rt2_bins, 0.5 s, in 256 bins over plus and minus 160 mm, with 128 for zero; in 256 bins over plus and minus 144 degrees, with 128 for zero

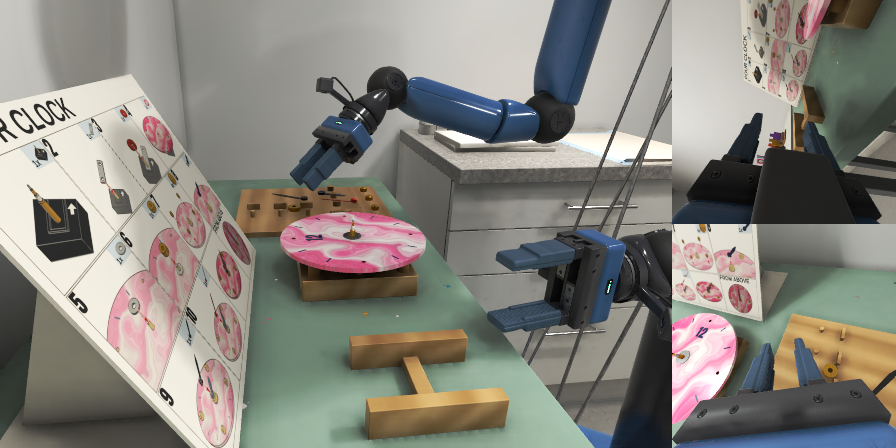R 579 -99 942, 66 40 -63, 52 -85 0, 31. L 368 263 920, 96 28 0, 0 0 -100, 60. Base. Camera 574 682 1157, -6 -93 -36, -100 6 1

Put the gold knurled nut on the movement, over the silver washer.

0 144 80 99 129 127 120 172 128 128 128 128 128 128 93 128 128 128
